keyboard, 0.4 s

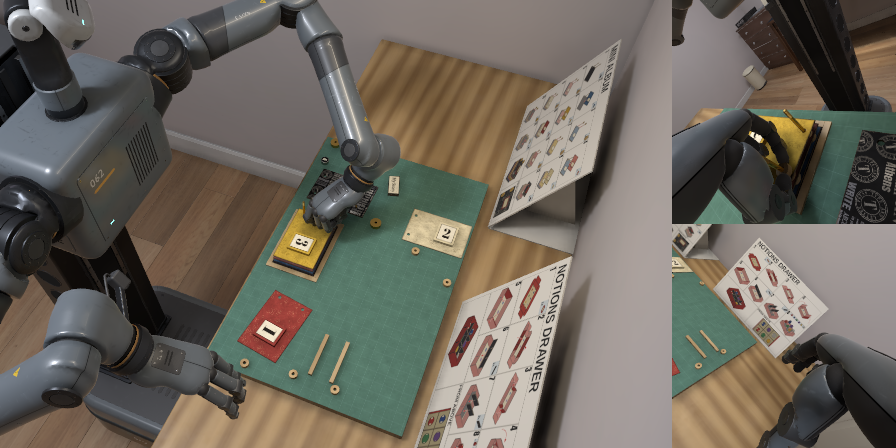R -197 900 367, 0 100 1, 99 0 -13, 96, tips 17 -13 122, 29 106 123, 6 107 125, -18 107 121. L -16 1163 847, -2 100 0, 88 2 48, 4, tips 17 -32 107, 25 -58 109, 6 -45 63, -14 -42 56. Base. Camera 1205, 0 81 59, 100 0 0

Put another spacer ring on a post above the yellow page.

L> thumb -1 4 1 index 0 -6 2
